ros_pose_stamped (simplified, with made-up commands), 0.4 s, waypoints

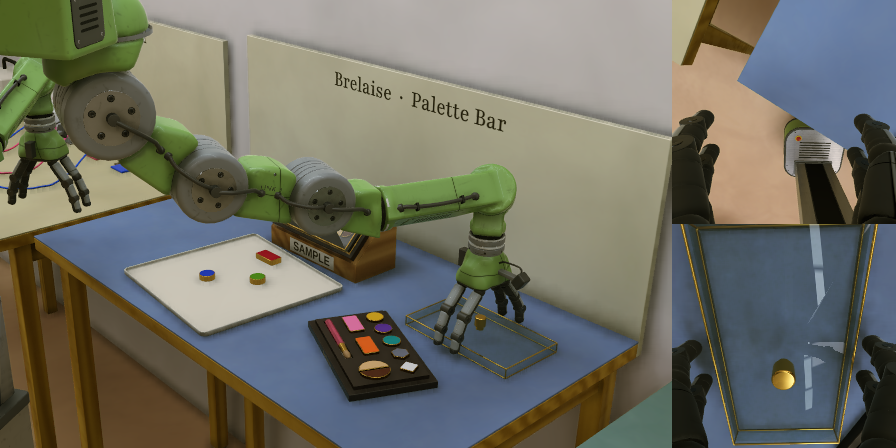R 463 -656 18, 0 0 -100, -83 56 0, 126, tips 19 -82 141, 18 80 143, -18 80 142, -18 -81 142. L 587 243 107, 0 0 -100, 0 -100 0, 126, tips 18 74 147, 18 -74 147, -18 -74 147, -18 74 147. Base. Camera -905 -784 772, 89 25 -38, 27 -96 1
right_pose: {position: {x: 0.4635, y: -0.6562, z: 0.0183}, orientation: {x: -0.467, y: 0.884, z: 0.001, w: 0.000}}
right_gripper: {position: 0.1261}
right_thumb: {thumb_x: 0.0187, thumb_y: -0.0823, thumb_z: 0.1408}
right_index: {index_x: 0.0184, index_y: 0.0797, index_z: 0.1425}
right_middle: {middle_x: -0.0184, middle_y: 0.0798, middle_z: 0.1424}
right_ring: {ring_x: -0.0184, ring_y: -0.0809, ring_z: 0.1420}
left_pose: {position: {x: 0.5866, y: 0.2427, z: 0.1074}, orientation: {x: -1.000, y: 0.000, z: 0.001, w: 0.001}}
left_gripper: {position: 0.1261}
left_thumb: {thumb_x: 0.0184, thumb_y: 0.0740, thumb_z: 0.1466}
left_index: {index_x: 0.0184, index_y: -0.0741, index_z: 0.1465}
left_middle: {middle_x: -0.0184, middle_y: -0.0741, middle_z: 0.1465}
left_ring: {ring_x: -0.0184, ring_y: 0.0741, ring_z: 0.1465}
base: {forward: 0.0000, left: 0.0000, turn_left: 0.000}

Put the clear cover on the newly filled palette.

right_pose: {position: {x: 0.4635, y: -0.6572, z: 0.0168}, orientation: {x: -0.467, y: 0.884, z: 0.001, w: 0.000}}
right_thumb: {thumb_x: 0.0187, thumb_y: -0.0714, thumb_z: 0.1465}
right_index: {index_x: 0.0184, index_y: 0.0706, index_z: 0.1467}
right_middle: {middle_x: -0.0184, middle_y: 0.0699, middle_z: 0.1465}
right_ring: {ring_x: -0.0184, ring_y: -0.0709, ring_z: 0.1466}
left_pose: {position: {x: 0.5866, y: 0.2426, z: 0.1074}, orientation: {x: -1.000, y: 0.000, z: 0.000, w: 0.000}}
base: {forward: -0.0001, left: 0.0002, turn_left: 0.000}
